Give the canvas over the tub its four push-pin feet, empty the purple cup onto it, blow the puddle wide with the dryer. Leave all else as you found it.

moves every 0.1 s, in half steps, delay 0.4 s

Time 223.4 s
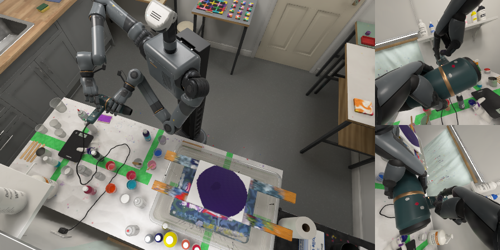C562 R372726397472592474542488410000t536577594i530610621m506540565r487537559e383660516 L396742400450582474519540590060t516487625i528404626m506417626r484411621e481756381

R509480512 Li503527502m498522493
R513468515 Li503527502m498522493
R516462515i500501500 Li503527502m498522493
R513470510 Li503527502m498522493
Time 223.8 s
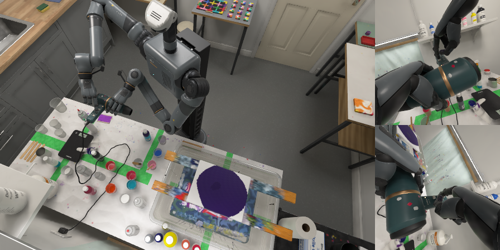C562 R371725394472592474542488410000t536577594i529610621m506540565r487537559e383659514 L396742400449582473519541589060t516487625i528404626m506417626r484411621e481756381

R506486502 Li503527502m498522493
Li503527502m498522493
Li503527502m498522493
Li503527502m498522493
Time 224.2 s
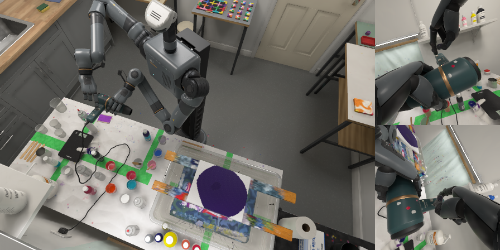C562 R374719397472592474542488410000t536577594i529610621m506540565r487537559e383661518 L396741401449582473519541589060t516487625i528404626m506417626r484411621e481756381

R504502511 Li503527502m498522493
R509508527 Li503527502m498522493
R510516536 Li503527502m498522493
R505520529 Li503527502m498522493
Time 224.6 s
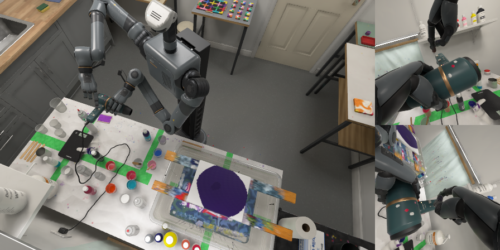C562 R374717397472592474542488410000t536577594i530610621m506540565r487537559e384662519 L396741400449582473519541589060t516487625i528404626m506417626r484411621e481756381

R499526517 Li503527502m498522493
R495528504 Li503527502m498522493
R494528495 Li503527502m498522493
R493526492 Li503527502m498522493
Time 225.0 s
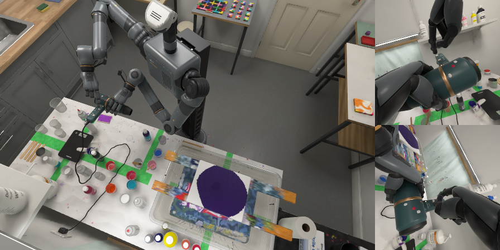C562 R375719402472592474542488410000t536577594i530610621m506540565r487537559e384668524 L396741400449582473519541589060t516487625i528404626m506417626r484411621e481756381

R495518496 Li503527502m498522493
Li503527502m498522493
Ri500499500 Li503527502m498522493
Li503527502m498522493
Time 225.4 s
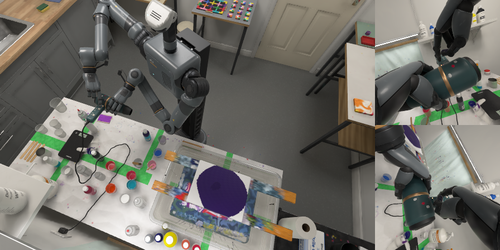C562 R374725404472592474542488410000t536577594i530610621m506540565r487537559e384669525 L396741400449582473519541589060t516487625i528404626m506417626r484411621e481756381

Li503527502m498522493
Ri500497501 Li503527502m498522493
Li503527502m498522493
Li503527502m498522493
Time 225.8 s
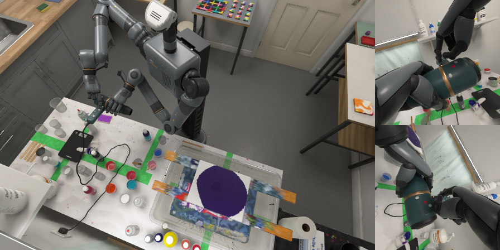C562 R374727403472592474542487410000t536577594i530612620m506540565r487537559e384669525 L396742400450583473519540590060t516487625i528404626m506417626r484411621e481756381

R501502498i500496501 Li503527502m498522493
R499500492 Li503527502m498522493
R498500486i500497501 Li503527502m498522493
R498500483i500497501 Li503527502m498522493
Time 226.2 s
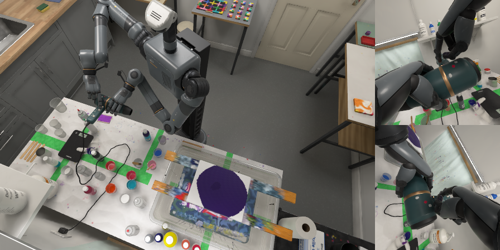C562 R374727403472592473542487410000t536577594i530612620m506540565r487537559e384669525 L396742400450583474519540590060t516487625i528404626m506417626r484411621e481756381

R498500483i500499501 Li503527502m498522493
R498500483i500497501 Li503527502m498522493
R497500488i500499501 Li503527502m498522493
Ri500499501 Li503527502m498522493
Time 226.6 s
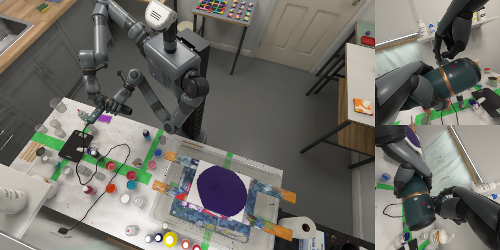C562 R374727402472592473543487411000t536577594i529609620m506540565r487537559e383667523 L396742400450583474519540590060t517487625i528404626m506417626r484411621e481756381

Li503527502m498522493
Ri500501500 Li503527502m498522493
Li503527502m498522493
Li503527502m498522493
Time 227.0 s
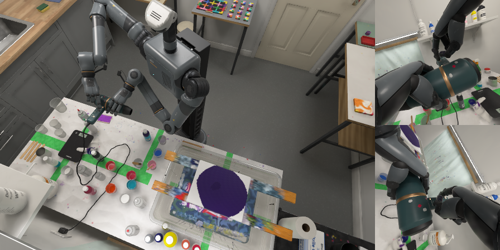C562 R373727398472592473543487411000t536577594i529608621m506540565r487537559e383662519 L396742400451583474519539590060t517487625i528404626m506417626r484411621e481756381

Ri500501500 Li503527502m498522493
R502496501 Li503527502m498522493
R505484506i500501499 Li503527502m498522493
R504474511505494504500i500502499 Li503527502m498522493
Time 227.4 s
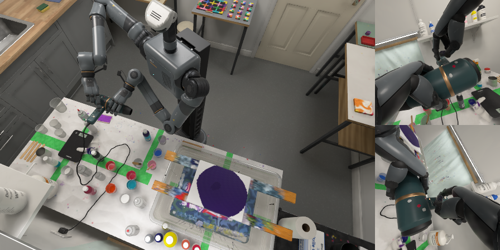C562 R373727398472592473543487411000t536577594i529609621m506540565r487537559e383662518 L396742400451583474519539590060t517487625i528404626m506417626r484411621e481756381

R501470516508480506500i500501499 Li503527502m498522493
R496476515511470509500 Li503527502m498522493
R494488511512466507500 Li503527502m498522493
R489500504512466507500 Li503527502m498522493
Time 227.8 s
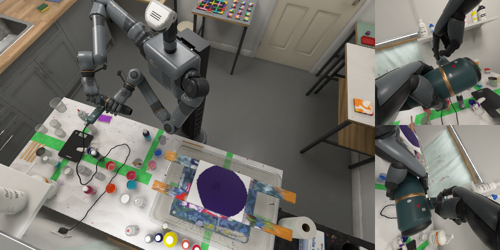C562 R374724399472592474543488411000t536577594i529609621m506540565r487537559e383663520 L396742400450582474519540590060t516487625i528404626m506417626r484411621e481756381

R486508495512466507500e492474458 Li503527502m498522493
R487514490511474506500 Li503527502m498522493
R492520491506486502500 Li503527502m498522493
R494520495502494501500 Li503527502m498522493
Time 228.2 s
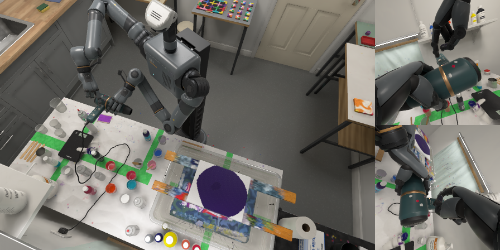C562 R373720402473593474560495420000t536577594i530610620m506540565r487537559e384661519 L396741401449582473519541589060t516487625i528404626m506417626r484411621e481756381

R494516498 Li503527502m498522493
R496510499 Li503527502m498522493
Li503527502m498522493
Li503527502m498522493
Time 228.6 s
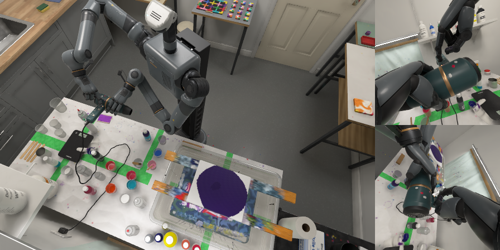C562 R371723400475594476574503433000t536577594i530610620m506540565r487537559e382657510 L396741400449582473519541589060t516487625i528404626m506417626r484411621e481756381

Ri500498501 Li503527502m498522493
Li503527502m498522493
Li503527502m498522493
Ri500497501 Li503527502m498522493
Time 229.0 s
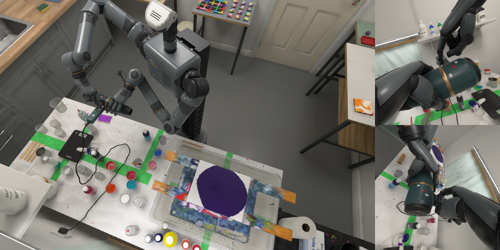C562 R370726400475594475575502434000t536577594i530611620m506540565r487537559e381657509 L396742400450582473519541589060t516487625i528404626m506417626r484411621e481756381

R501502496 Li503527502m498522493
R501502488i500497502 Li503527502m498522493
R499502484 Li503527502m498522493
R498502480 Li503527502m498522493
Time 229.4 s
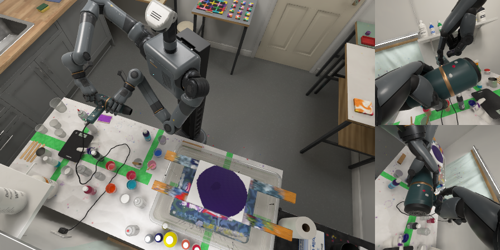C562 R370726400475594475575502434000t536577594i530611620m506540565r487537559e381657509 L396742400450582473519540590060t516487625i528404626m506417626r484411621e481756381

R496500479 Li503527502m498522493
R493498479i500497501 Li503528502m498522493
R492496478 Li503528502m498522493
R493498479 Li503528502m498522493
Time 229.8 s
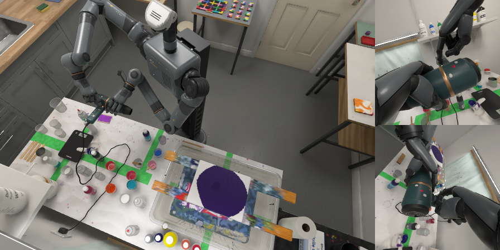C562 R370725398476594475575502434000t536577594i530610621m506540565r487537559e381656507 L396742400450582473519540590060t516487625i528404626m506417626r484411621e481756381

R492498484i500498500 Li503528502m498522493
Li503528502m498522493
R496500495i500500499 Li503528502m498522493
Ri500499500 Li503528502m498522493
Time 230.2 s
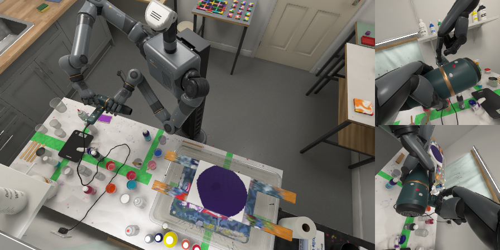C562 R369725394476594475576502435000t536577594i529609622m506540565r487537559e381654502 L396742400450583474518539590060t517487625i528403626m506417626r484411621e481756381

Li503528502m498522493
Li503528502m498522493
Li503528502m498522493
Li503528502m498522493
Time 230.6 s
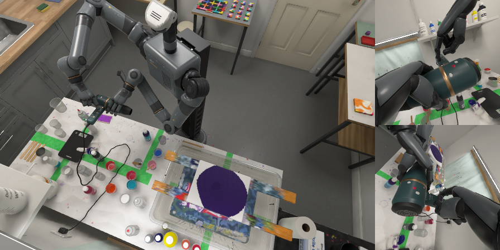C562 R369725392476594475576502435000t536577594i529609621m506540565r487537559e380654500 L396742400450583474518539590060t517487625i528403626m506417626r484411621e481756381

R492500491 Lt504452488i503528502m498522493
R490502487 Li503528502m498522493
R488500483i500498501 Li503528502m498522493
R488498483 Lt503453489i503529502m498522493
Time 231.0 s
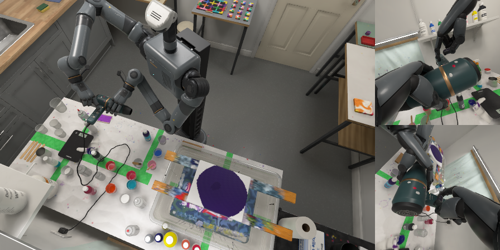C562 R369725392476594475576502435000t536577594i530610620m506540565r487537559e380654500 L396742400450583474518539590060t517487625i528403626m506417626r484411621e481756381

R490498487 Lt503451488i498531502m500520493
hold
hold
Ri500497502
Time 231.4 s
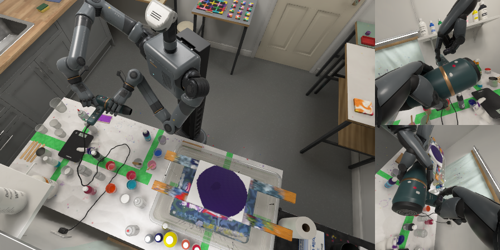C562 R368725391477594475577502436000t536577594i530611620m506540565r487537559e380653498 L396742399450583474518539591060t518486625i528403625m506417626r484411621e481756381

hold
hold
R498494503i500498501
R503488515
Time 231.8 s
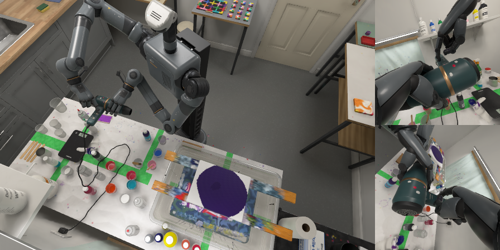C562 R368725390477594475578502437000t536577594i530611620m506540565r487537559e380653498 L396742399451583475518538591061t518486626i528401625m506416626r484411621e481756381

R508480522
R513470523i500499500
R516458515i500499500
R516454505i500501499 L501498498496500502500
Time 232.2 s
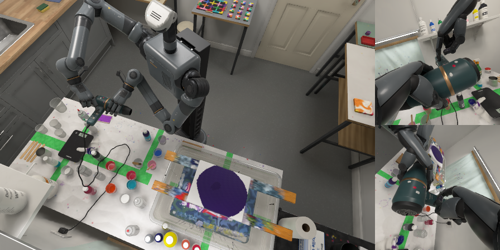C562 R368725391477594475577502437000t536577594i530610621m506540565r487537559e380654499 L396742399451583475518538591061t517486626i528401625m506416626r484411621e481756381

R510468500 Lt508451488
hold
R502496501
hold
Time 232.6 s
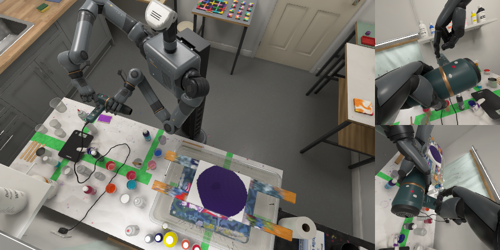C562 R371718395475593475575503434000t536577594i529608622m506540565r487537559e382654505 L396741401449582473519541589061t514486625i528402625m506416626r484411621e481756381

hold
hold
Lt508451488
hold
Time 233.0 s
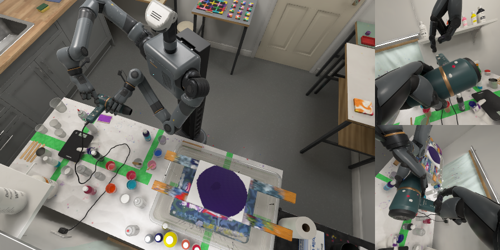C562 R372714395475594475575503434000t536577594i529610621m506540565r487537559e383653507 L396741400449582472518542589061t516486625i528402625m506416626r484411621e481756381

hold
hold
hold
hold
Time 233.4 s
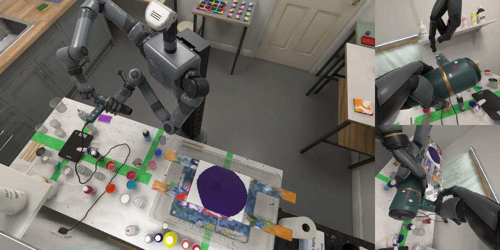C562 R372714395475594475575503434000t536577594i529610621m506540565r487537559e383653507 L396741400449582472518542589061t516486625i528402625m506416626r484411621e481756381

hold
hold
hold
hold
